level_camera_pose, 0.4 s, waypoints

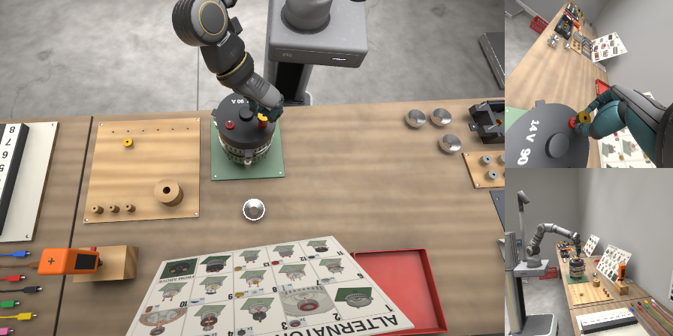R 28 469 288, -1 100 0, 89 1 -46, 11, tips 13 23 105, 13 57 105, 5 37 54. Base. Camera 674, 1 94 35, 100 -1 0
R507617322499600500589501454011t500500500i500500500m500500500 B500500500

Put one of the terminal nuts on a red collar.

R507620322499600500589501454000t501509498i501492499
